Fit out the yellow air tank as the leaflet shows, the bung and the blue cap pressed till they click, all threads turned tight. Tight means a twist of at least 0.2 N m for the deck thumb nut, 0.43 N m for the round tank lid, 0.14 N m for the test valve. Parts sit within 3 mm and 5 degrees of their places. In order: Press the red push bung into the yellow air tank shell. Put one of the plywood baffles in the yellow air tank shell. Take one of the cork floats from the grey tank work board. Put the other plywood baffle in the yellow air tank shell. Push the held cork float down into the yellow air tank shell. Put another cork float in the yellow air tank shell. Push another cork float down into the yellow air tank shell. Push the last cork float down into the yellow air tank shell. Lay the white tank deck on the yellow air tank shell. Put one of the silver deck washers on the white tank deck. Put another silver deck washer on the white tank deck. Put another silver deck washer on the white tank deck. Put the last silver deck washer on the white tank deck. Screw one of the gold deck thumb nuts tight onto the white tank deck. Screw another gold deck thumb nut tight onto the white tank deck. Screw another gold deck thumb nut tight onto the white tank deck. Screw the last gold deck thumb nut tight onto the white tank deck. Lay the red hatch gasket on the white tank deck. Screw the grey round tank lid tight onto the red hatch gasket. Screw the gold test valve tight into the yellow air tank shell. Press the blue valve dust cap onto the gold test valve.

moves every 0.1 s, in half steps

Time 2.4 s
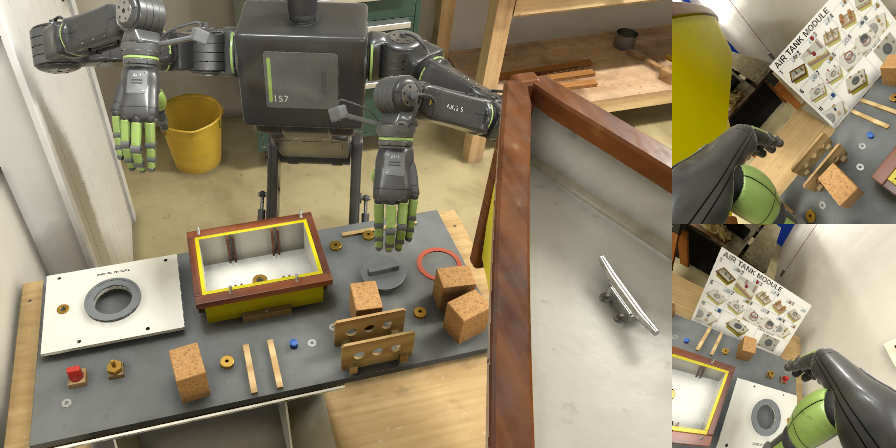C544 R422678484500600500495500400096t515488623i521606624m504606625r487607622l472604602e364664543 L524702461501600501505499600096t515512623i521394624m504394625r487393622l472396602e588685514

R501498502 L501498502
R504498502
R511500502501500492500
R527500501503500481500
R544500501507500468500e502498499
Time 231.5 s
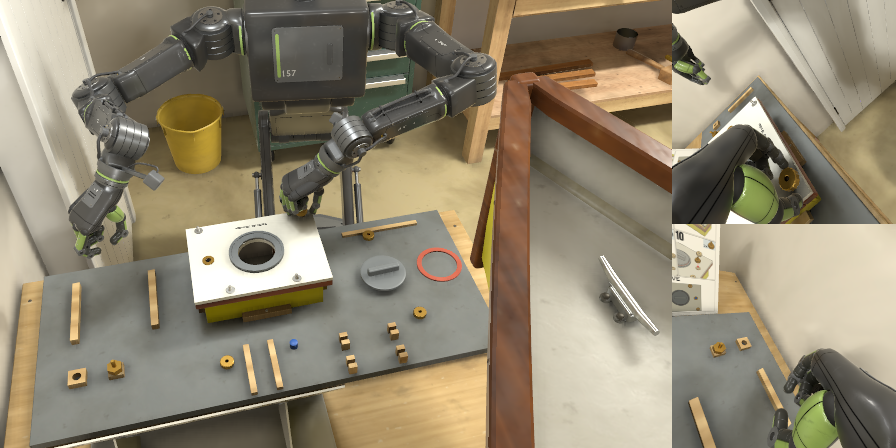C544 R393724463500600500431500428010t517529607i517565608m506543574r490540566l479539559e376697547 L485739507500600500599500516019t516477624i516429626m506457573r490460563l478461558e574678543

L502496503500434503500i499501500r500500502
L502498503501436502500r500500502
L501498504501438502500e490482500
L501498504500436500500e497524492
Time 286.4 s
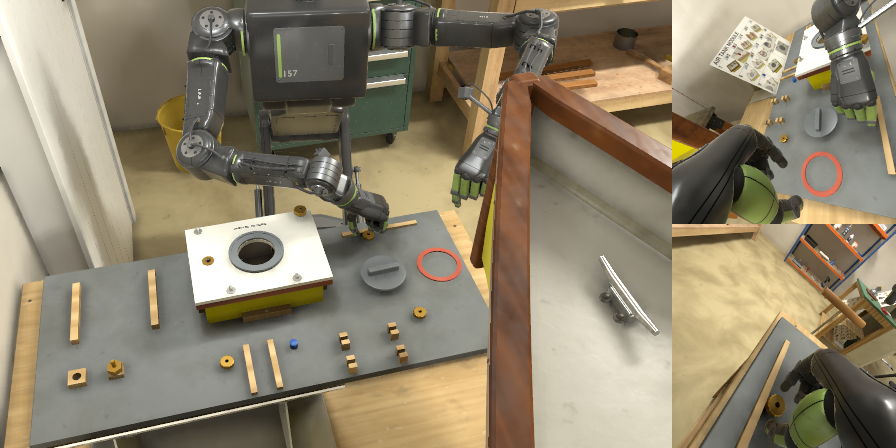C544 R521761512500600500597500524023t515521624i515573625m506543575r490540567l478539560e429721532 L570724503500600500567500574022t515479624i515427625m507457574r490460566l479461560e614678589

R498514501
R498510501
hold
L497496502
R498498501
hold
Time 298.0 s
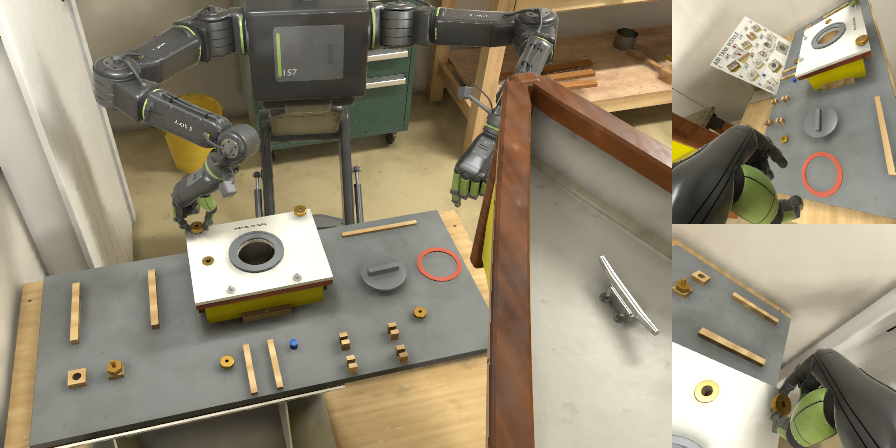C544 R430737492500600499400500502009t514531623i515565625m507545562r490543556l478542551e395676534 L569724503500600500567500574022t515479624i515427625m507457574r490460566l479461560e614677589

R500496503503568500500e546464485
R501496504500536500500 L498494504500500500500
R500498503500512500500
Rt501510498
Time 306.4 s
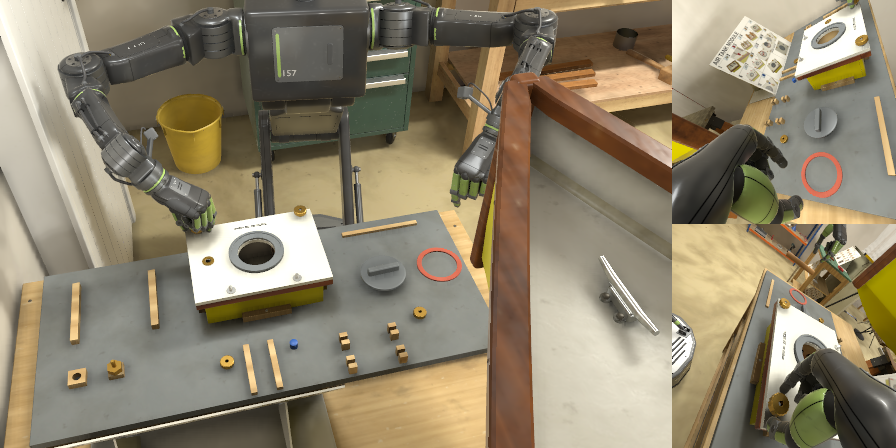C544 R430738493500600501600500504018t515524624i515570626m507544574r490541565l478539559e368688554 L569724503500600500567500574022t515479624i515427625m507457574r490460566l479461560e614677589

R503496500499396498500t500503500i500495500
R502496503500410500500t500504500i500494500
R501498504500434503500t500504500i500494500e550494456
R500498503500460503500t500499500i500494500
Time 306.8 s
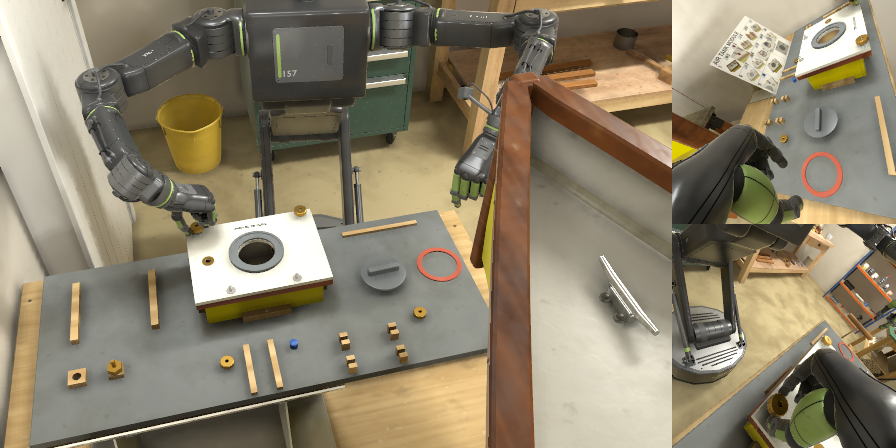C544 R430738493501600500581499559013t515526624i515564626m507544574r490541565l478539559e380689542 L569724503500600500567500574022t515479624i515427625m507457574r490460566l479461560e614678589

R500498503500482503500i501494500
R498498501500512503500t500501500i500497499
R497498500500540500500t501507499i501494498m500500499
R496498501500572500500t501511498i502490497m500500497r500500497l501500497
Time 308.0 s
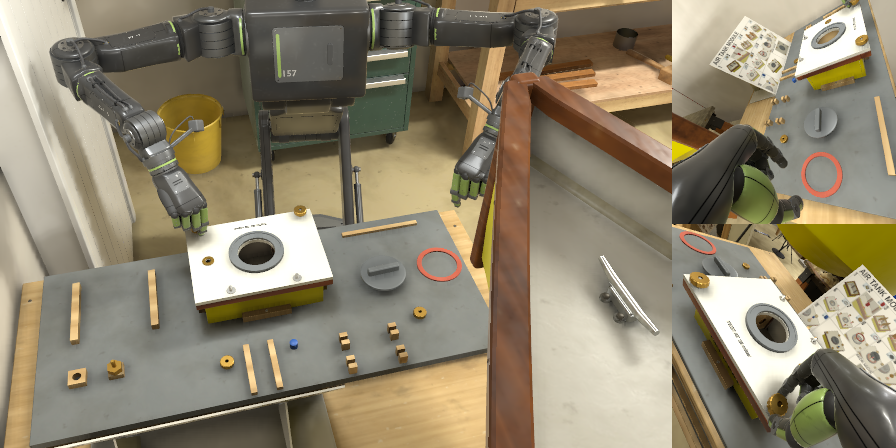C544 R430738492500600501560501420010t514528624i516562626m507544566r490541558l479540553e362684565 L569724503500600500567500574022t515479624i515427625m507457574r490460566l479461560e614678589

R499500506500580500500
R499498506500582500500m500500497r500501498
R499498506501588502500m500501498l500501499
R501498504500596503500
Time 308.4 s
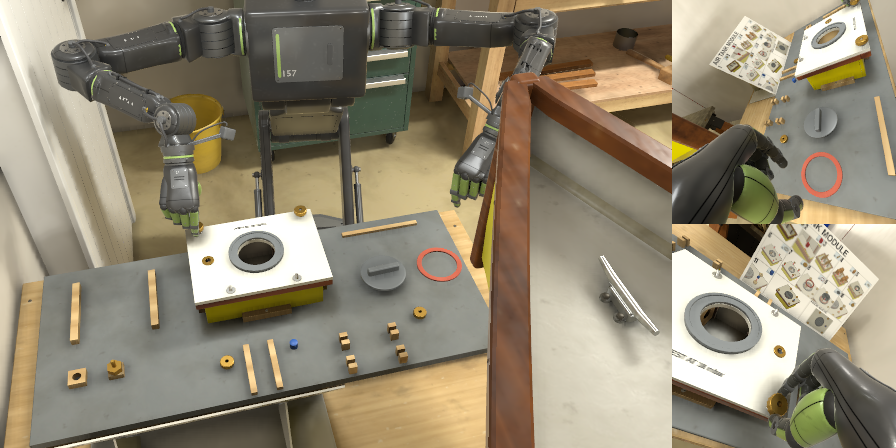C544 R429738493501600501501501400011t514528624i516562626m507545563r490542556l478541552e364684561 L569724503500600500567500574022t515479624i515427625m507457574r490460566l479461560e614678589

R501498504500604503500
R501498504498610501500
R501498504501610502500e574496421
R502498503501612502500e586482423
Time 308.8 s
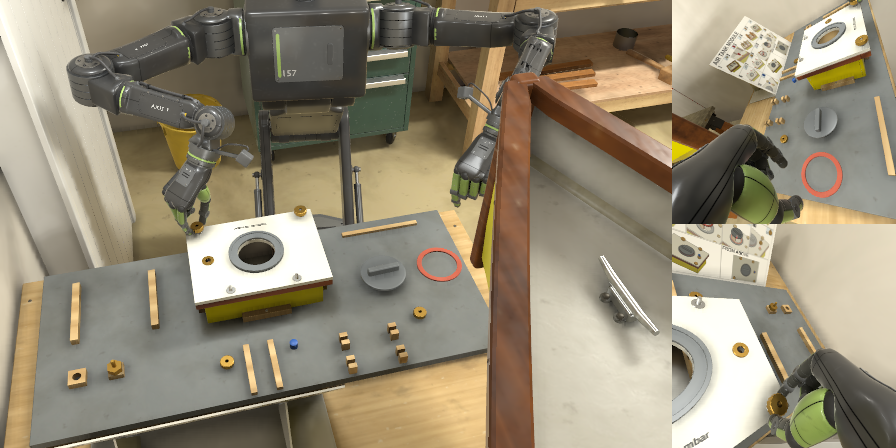C544 R429738493501600501429502430011t514528624i516562626m507545563r490542556l478541551e376684546 L569724503500600500567500574022t515479624i515427625m507457574r490460566l479461560e614677589

R502500503501610502500e586460435
R502498503501610502500t504512497r499501500e587442447
R502498503501610502500e584438459
R504498502501598502500e579442470
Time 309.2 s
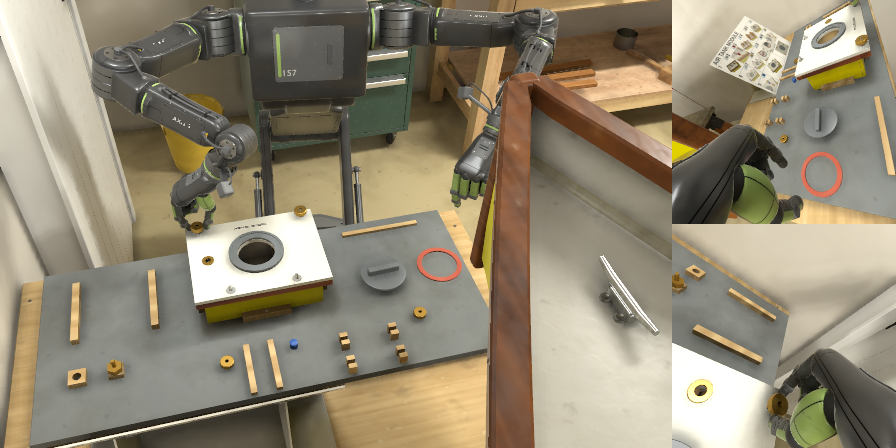C544 R430738494501600500400501504011t514528624i516562626m507545563r490543556l478541551e393673536 L569724503500600500567500574022t515479624i515427625m507457574r490460566l479461560e614677589

R503498500501578502500e562454481
R500498500500548500500
R500498500500520500500e517490496
R500498500
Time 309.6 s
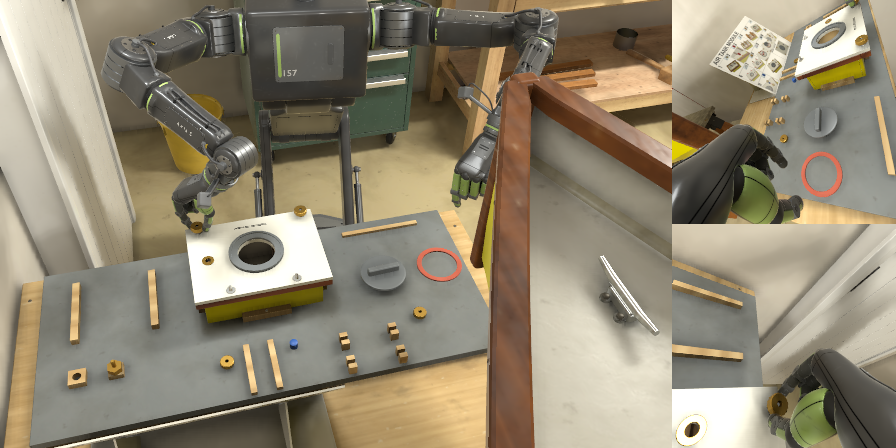C544 R430738494500600501405500533011t515528624i516562626m507545563r489543556l478541551e401667533 L569724503500600500567500574022t515479624i515427625m507457574r490460566l479461560e614677589

hold
Rt504510498i501488496
R500498500498484501500t502504499i501495498
R500498500498462501500t500499500i500501500
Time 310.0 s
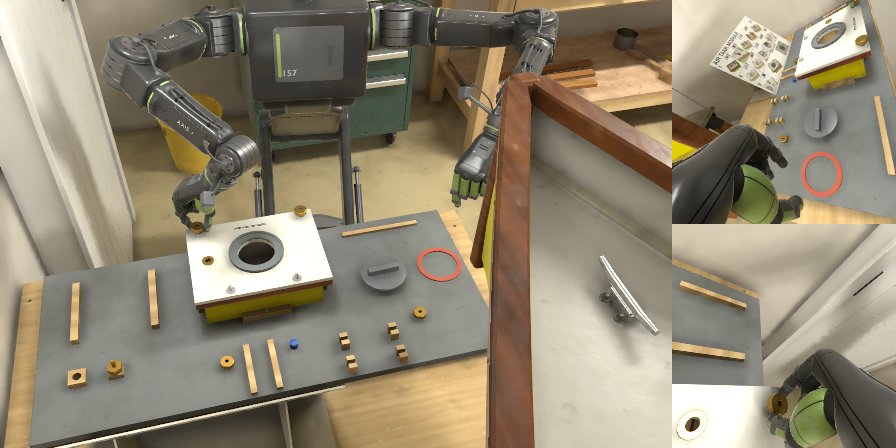C544 R430738494500600501403500525012t516528624i516564626m507545563r489543556l478541551e401666533 L569724503500600500567500574022t515479624i515427625m507457574r490460566l479461560e614677589

R497498500499436498500t499497500i500502500
R496498501499412498500t499495500i500503500
R496498501500398500500t499495500i500506499m500500502r500499502l501499502e446482535
R496498501500392500500t500498500m500499506r500500504l500499503
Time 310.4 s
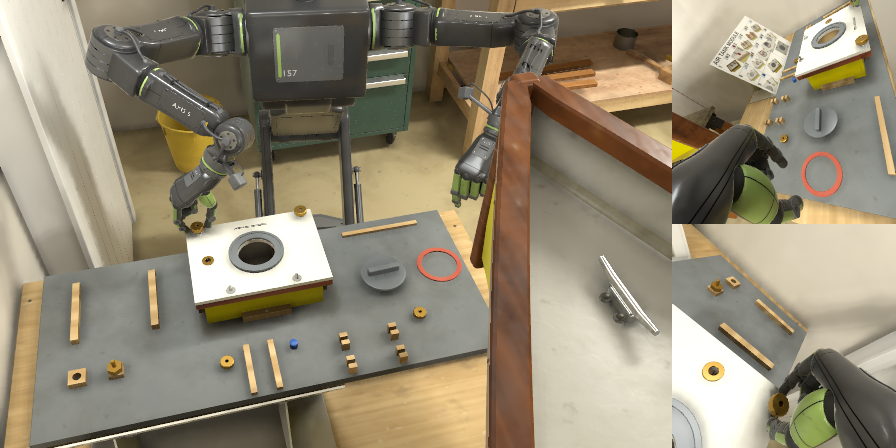C544 R430738493500600501409501459019t515523624i515569625m507545564r490542557l478541552e393663538 L570724503500600500567500574022t515479624i515427625m507457574r490460566l479461560e614677589

R496496501500390500500i499503500r500499504l501497504e426494554
R497498502499386498500m499500506r501497504l501499505e411524564
R498498501499388498500i500499500m499500505r501498504
R497500500499388498500m500499504r500498503l500501503
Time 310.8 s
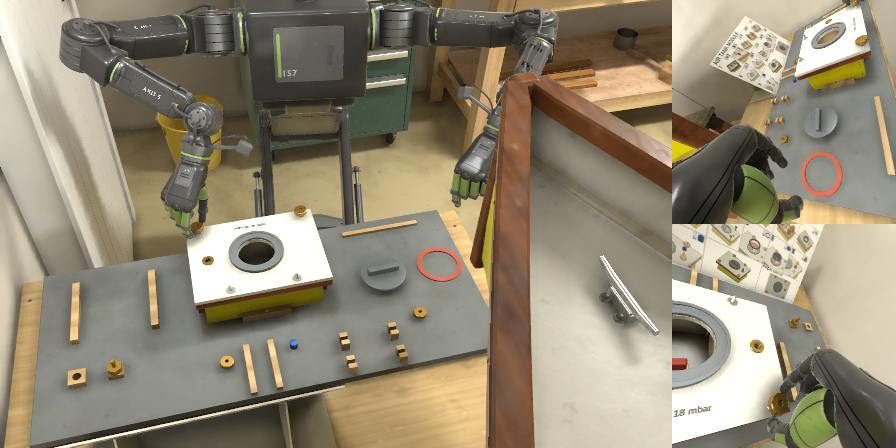C544 R430738493500600501470501405019t515523624i515571625m506544572r490540563l479539558e375667552 L569724503500600500567500574022t515479624i515427625m507457574r490460566l479461560e614678589

R499498498499398498500m500499503r500500502l500500502
R497498500499408498500m500500502r500500502
R499498498499416498500e470512541
R499498498499424498500
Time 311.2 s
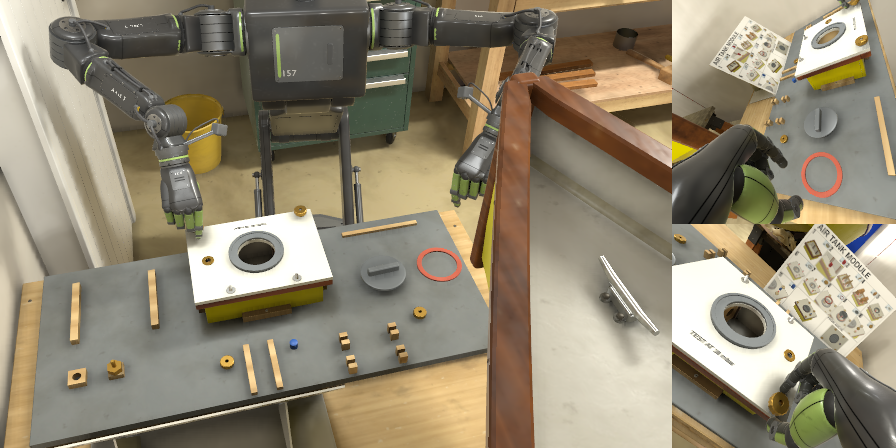C544 R430738493500600501537501407019t515523624i515570625m506544574r490540565l479539559e364672563 L569724503500600500567500574022t515479624i515427625m507457574r490460566l479461560e614677589

R499496498499430498500r500501501
R500498500499432498500e492528503
R500498500499430498500e497542492
R500498500500426500500e505550479
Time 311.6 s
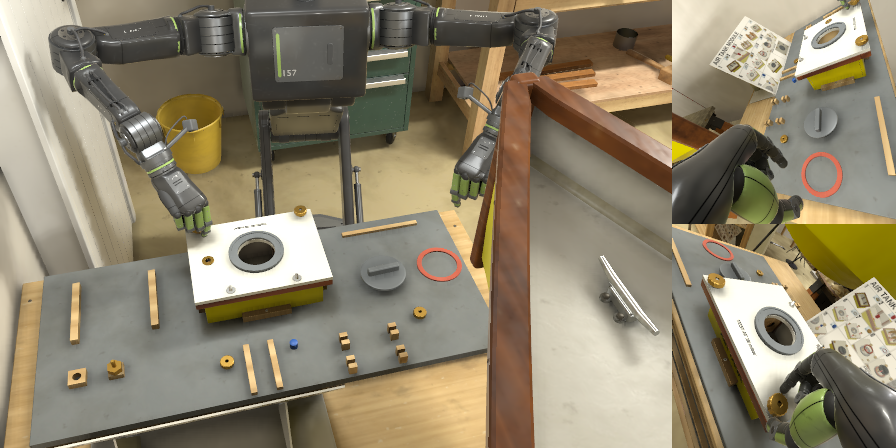C544 R430738492500600500579500438019t515523624i515570625m506544574r490540566l479539559e363677564 L569724503500600500567500574022t515479624i515427625m507457574r490460566l479461560e614677589

R500498500500424500500e514550468
R501498502500414500500e524552457
R502500503500398500500
R504500502499390498500
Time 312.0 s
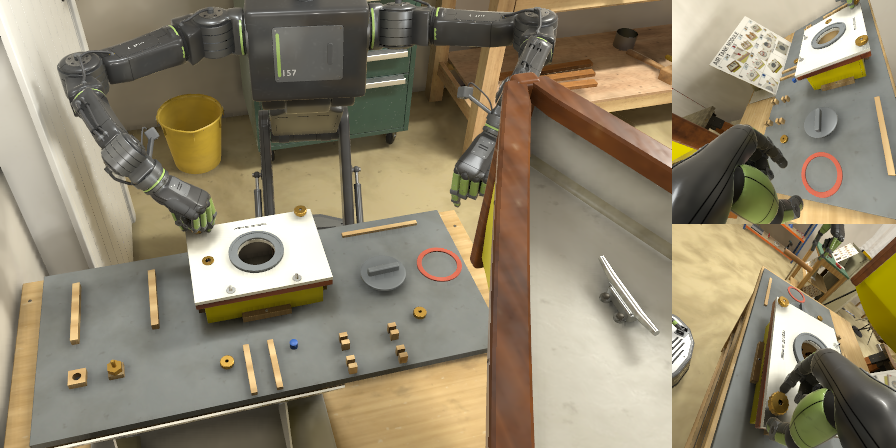C544 R430738493500600501600500502019t515523624i515570625m506544574r490540566l479539559e368687555 L569724503500600500567500574022t515479624i515427625m507457574r490460566l479461560e614677589

R504496502499394498500t501501500i500498500
R502496503500410500500t500504500i500496500e563498437
R502498503500432503500i500496500
R500496503500458503500t500504500i500496500
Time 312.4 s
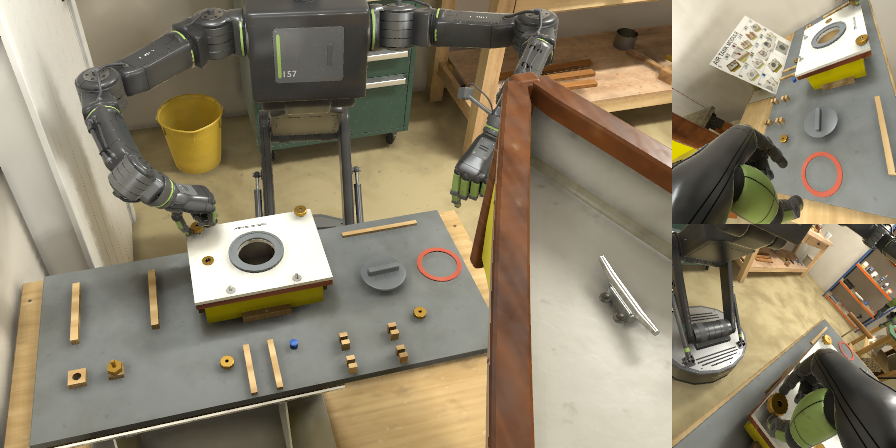C544 R431738493501600501581499558014t515526624i515567625m506544574r490540566l479539559e380688542 L569724503500600500567500574022t515479624i515427625m507457574r490460566l479461560e614678589

R498496501498480501500t500503500i500496500
R498498501498508501500t500498500i500496500
R498498501500538500500t500498500i500495500
R498498501500568500500t500504499i500496499
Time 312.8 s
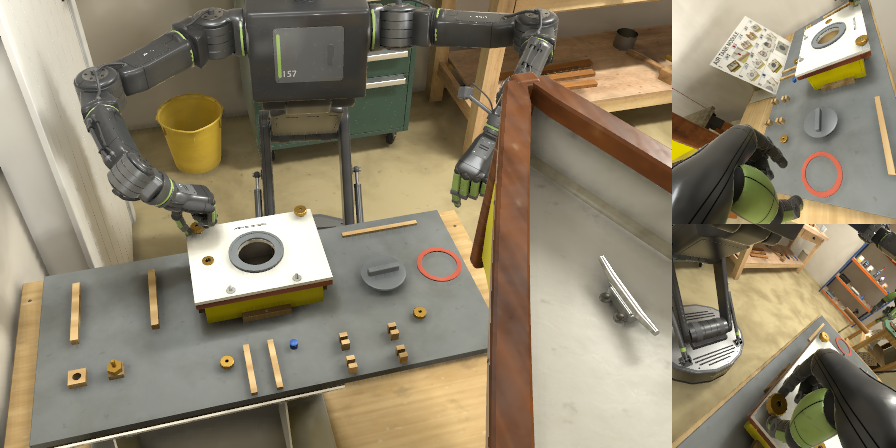C544 R431738493500600500589499546013t515526624i515563626m506544574r490540566l479539559e380689543 L569724503500600500567500574022t515479624i515427625m507457574r490460566l479461560e614678589

R496498501500594500500t501510498i501492497m500500498r500500497l500500498e436492559
R494498502500606500500t501514497i502489496m500500497l501500497
R494498502500606500500m500500497r500500497
R497498502500600500500t503511497i502488496m500500497r500500497l501501497
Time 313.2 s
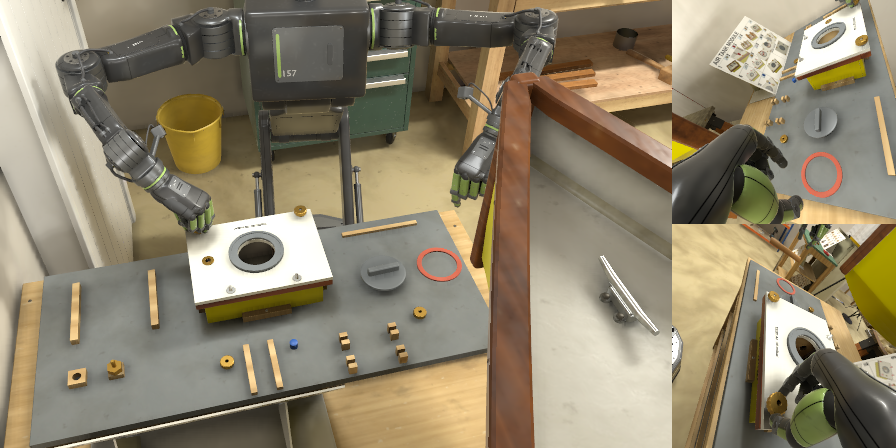C544 R430738492499600501598501481009t513529624i516563625m506544571r491540563l479539557e367687557 L569724503500600500567500574022t515479624i515427625m507457574r490460566l479461560e614677589

R498498504499588498500m500500497
R498498504499580498500m500500497r499500497l500500498
R499498506500580500500m500500497r499500497l500500498e487482524
R499498506500580500500
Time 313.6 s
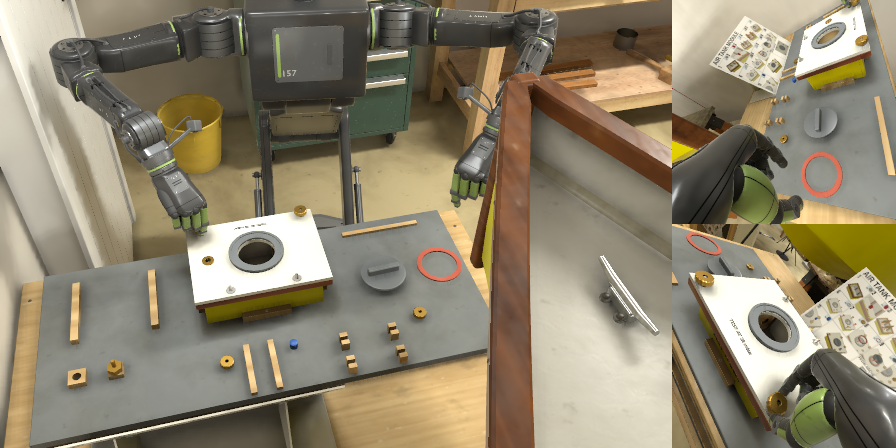C544 R429738492500600501562501422009t514529624i516563625m506544567r490540559l479540554e362685565 L569724503500600500567500574022t515479624i515427625m507457574r490460566l479461560e614677589

R501498504500580500500t504511498m500500497r500501497l500501498
R501498504500582500500
R501498504498586501500m500500497l500501498
R502498503498594501500
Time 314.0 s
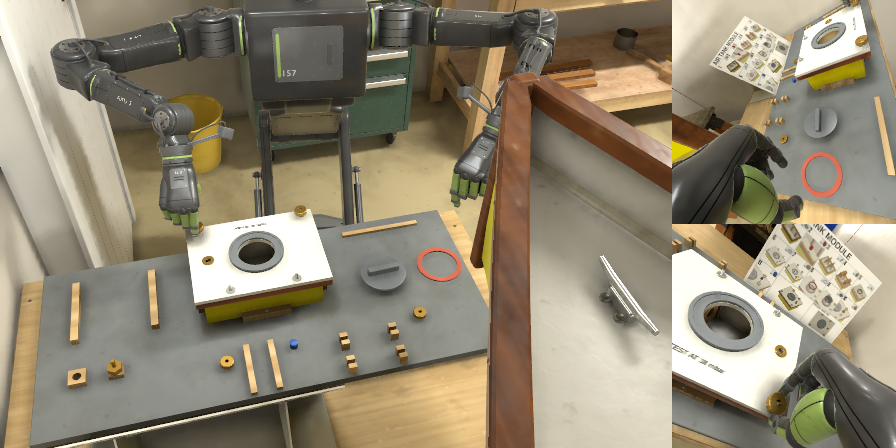C544 R429738493500600501505501400009t514529624i516562625m507544564r490541557l478541551e363684562 L569724503500600500567500574022t515479624i515427625m507457574r490460566l479461560e614677589

R502498503500602500500m500501498r500501499l500501499
R502498503500608500500
R504498502500612503500
R504498502500612503500e582490421
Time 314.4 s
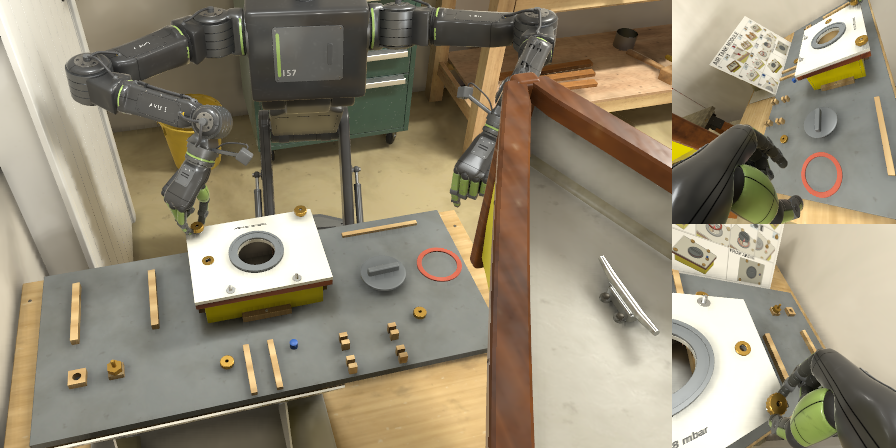C544 R429738494501600501432501427010t514529624i516562625m507545562r490542556l478542551e375684547 L569724503500600500567500574022t515479624i515427625m507457574r490460566l479461560e614677589

R504498502501612502500i501490497r500501500e589462431
R504498502501612502500e589444443
R504498502501610504500t505512497e587438457
R503498500500600503500e576442469
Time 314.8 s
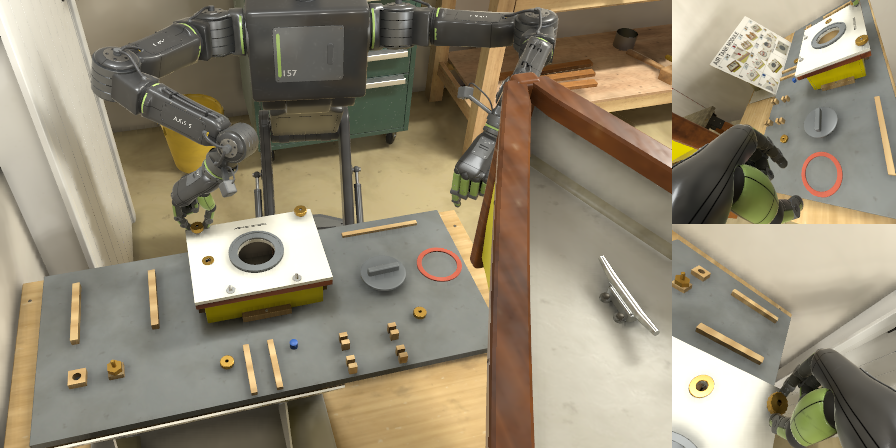C544 R430738494500600501400500500010t514530624i515563625m507545562r490543556l478542551e393674536 L570724503500600500567500574022t515479624i515427625m507457574r490460566l479461560e614677589

R502498499501582502500e562452481
R499496498500556500500e544466489
hold
R497498500500506500500
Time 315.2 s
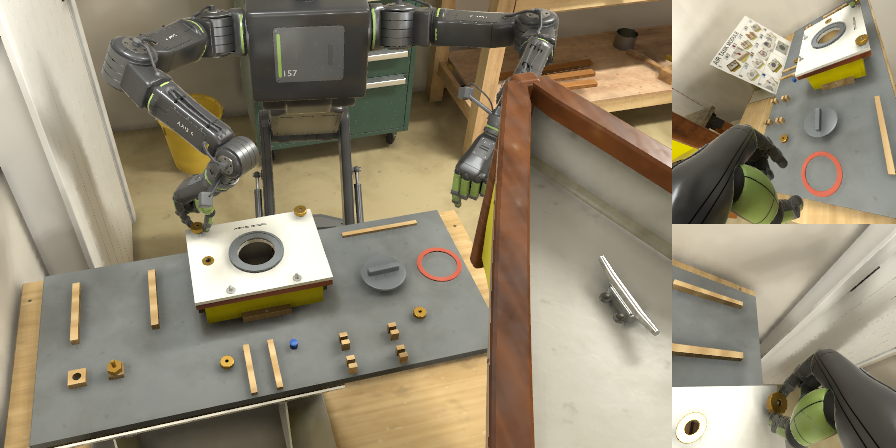C544 R430738494500600501405500532010t515530624i515563625m507545562r490543556l478542551e401667533 L570724503500600500567500574022t515479624i515427625m507457574r490460566l479461560e614678589

hold
hold
R497498500498478501500t502505499i501494499
R497498500498454501500t499500500i500499500
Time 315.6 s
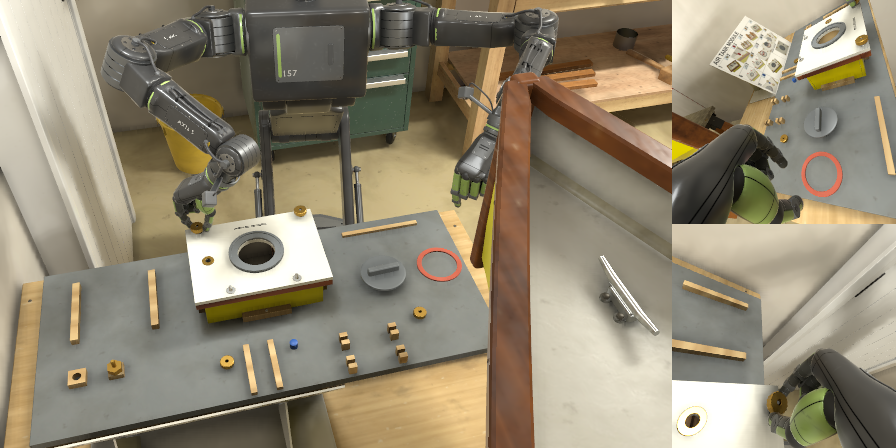C544 R430738494500600501402500522010t515530624i515564625m507545562r490543556l478542551e401666533 L570724503500600500567500574022t515479624i515427625m507457574r490460566l479461560e614678589

R494498499499428498500t500498500i500502500
R493498497499406498500t499496500i500504500e456480528
R494498499500394500500t500496500
R497498502500390500500
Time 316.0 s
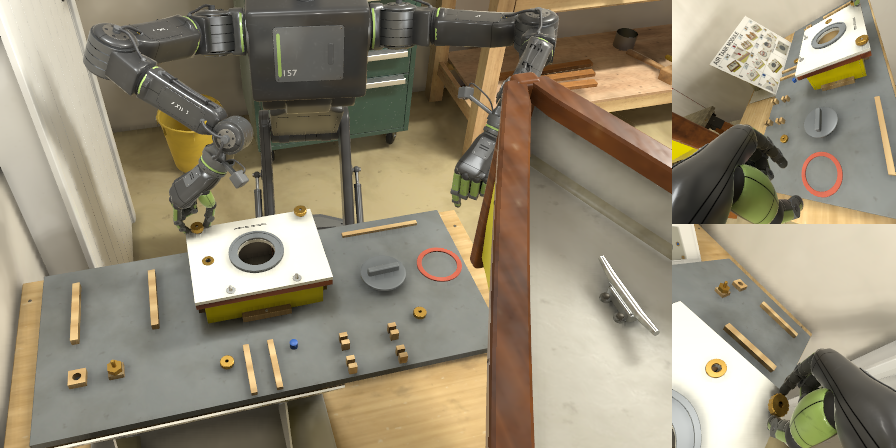C544 R430738493500600501407501463016t515526624i515568625m507545562r490543556l478542551e392663539 L570724503500600500567500574022t515479624i515427625m507457574r490460566l479461560e614677589

R497500502500388500500t500498500m500499502r500499501l500499501
R496498501499388498500i500501500m500499506r500497503
R497498500499388498500r500498506l501498505
R497498500499390498500i500501500m500500506l501499503
